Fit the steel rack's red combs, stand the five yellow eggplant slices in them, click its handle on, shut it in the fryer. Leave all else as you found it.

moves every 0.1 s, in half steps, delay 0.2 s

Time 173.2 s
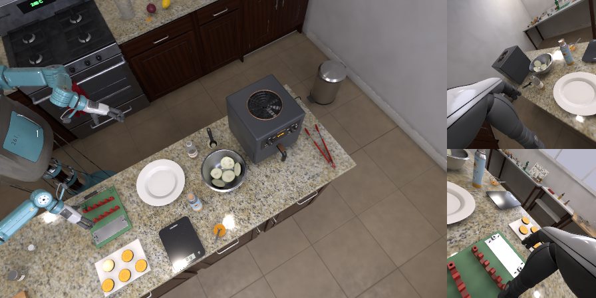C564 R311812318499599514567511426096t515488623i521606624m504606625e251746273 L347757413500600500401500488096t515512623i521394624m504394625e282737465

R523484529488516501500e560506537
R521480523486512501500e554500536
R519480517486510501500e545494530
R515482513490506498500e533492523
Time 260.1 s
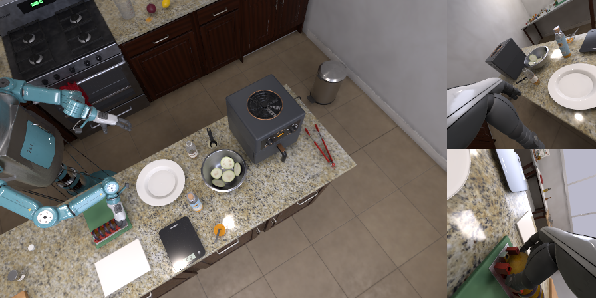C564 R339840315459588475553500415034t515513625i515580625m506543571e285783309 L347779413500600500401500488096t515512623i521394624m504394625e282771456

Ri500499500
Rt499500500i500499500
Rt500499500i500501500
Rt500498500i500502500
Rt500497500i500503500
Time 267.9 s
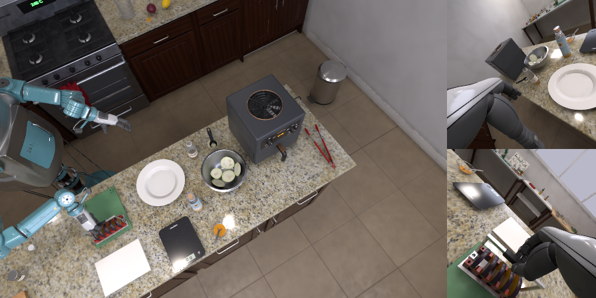C564 R325820306500600500553500415009t515535624i521558625m504559625e264752276 L347779413500600500401500488096t515512623i521394624m504394625e282771456

R500500502
hold
R498500502498498500500
R496504502496496500500
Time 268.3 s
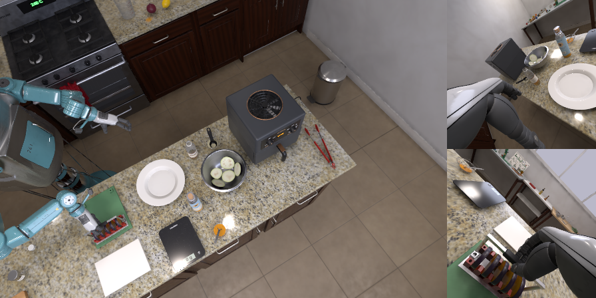C564 R325821306500600500553500415009t515535624i521558625m504559625e264752276 L347779413500600500401500488096t515512623i521394624m504394625e282771456

R496508502
R498508502498498500500
R500508502
R500508500
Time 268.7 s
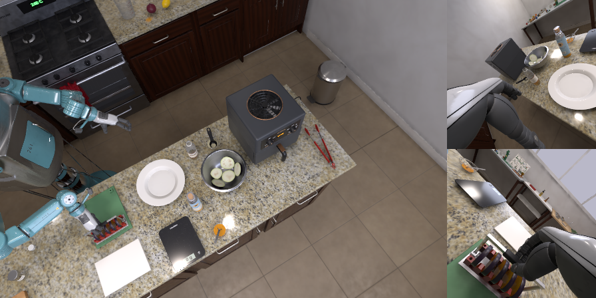C564 R325823306500600498555498416009t515535624i521558625m504559625e264753277 L347779413500600500401500488096t515512623i521394624m504394625e282771456

R500508500
R500510500
R500512500
R500514500
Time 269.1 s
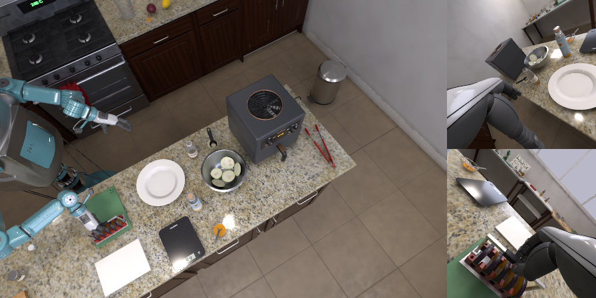C564 R325825307500600498555498416009t515535624i521558625m504559625e265753277 L347779413500600500401500488096t515512623i521394624m504394625e282771456

R500514500
R500514500
R500510500
R500506500
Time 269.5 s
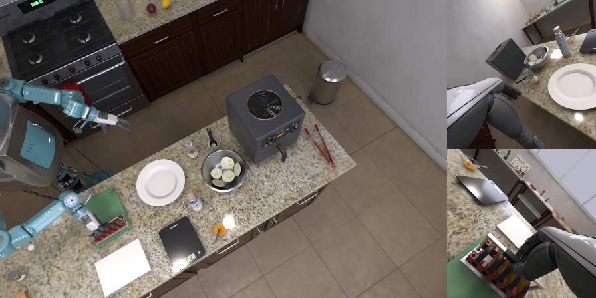C564 R325828307500600498555498416009t515535624i521558625m504559625e265754277 L347779413500600500401500488096t515512623i521394624m504394625e282771456

R500502500
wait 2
R500506500t504532485i499480491m500488495
R500510500t507547470i498469482m501482490
R500516500t509550464i499465479m501480489
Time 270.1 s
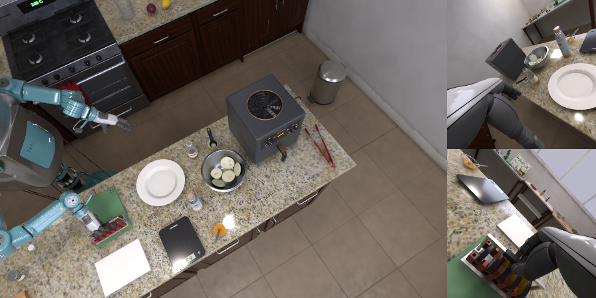C564 R325828307500600498555498416008t515535624i520558625m504558625e266755277 L347779413500600500401500488096t515512623i521394624m504394625e282771456

R498520498
R498524498m504481490
R498528500
R500530500t509550464
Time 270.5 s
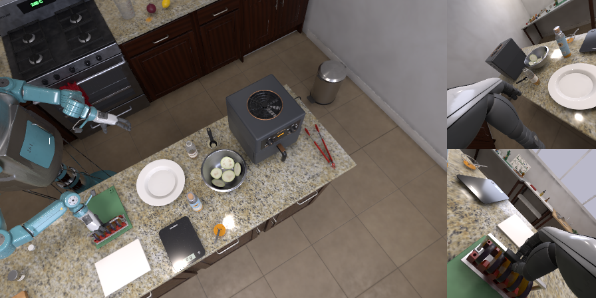C564 R325829306501600497555497416007t516536623i521558625m505558625e266755278 L346779413500600500401500488096t515512623i521394624m504394625e282771456

R500532500
hold
R500530500
R500522500
R500516500
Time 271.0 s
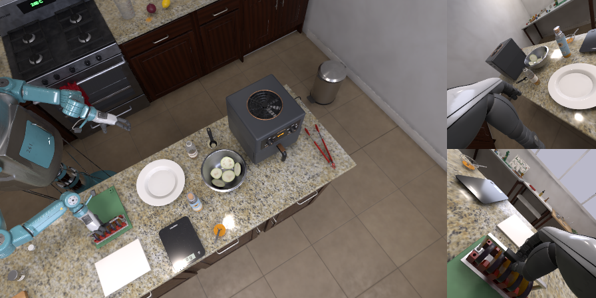C564 R325829306502600497554497416007t516536623i521558624m507558624e266755278 L346779413500600500401500488096t515512623i521394624m504394625e282771456

R500510500
R500504500
R500504500500500502500
hold
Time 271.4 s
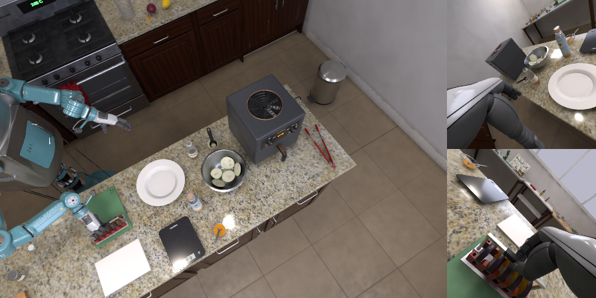C564 R325829306500600497555498416007t516536623i521558625m507558625e266755277 L347779413500600500401500488096t515512623i521394624m504394625e282771456

hold
R502500500t507546470i498469482m498482491
R500496500t505541476i498472485m498485492
R500490500t504535482i498477489m499487494
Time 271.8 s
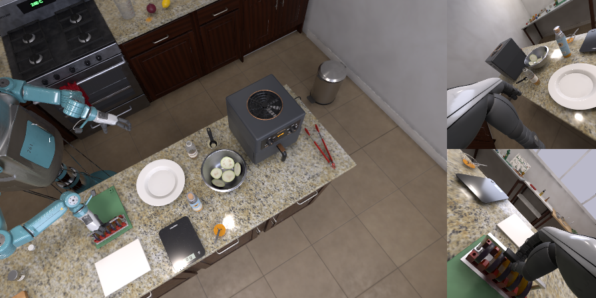C564 R325829306500600497555498416007t516536623i521558625m506558625e266755278 L347779413500600500401500488096t515512623i521394624m504394625e282771456

R500484500t503529487i499481492m500489495
R502472502t502526489i498484493m499490496
R500466500t502524490i497486494m500490496
R500476500t503523491i497487495m500491496
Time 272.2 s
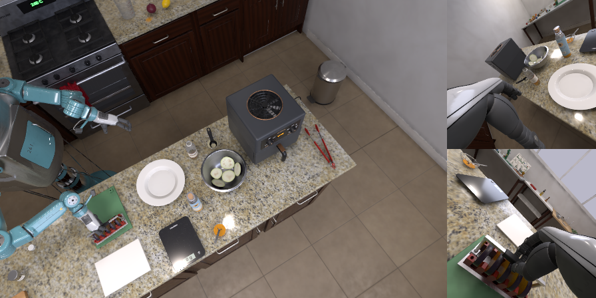C564 R325826306500600497555498416008t515535624i523557625m504559625e265754277 L347779413500600500401500488096t515512623i521394624m504394625e282771456

R500484500t502522491m500492496
Rt502521492i499488495
R500494502
hold
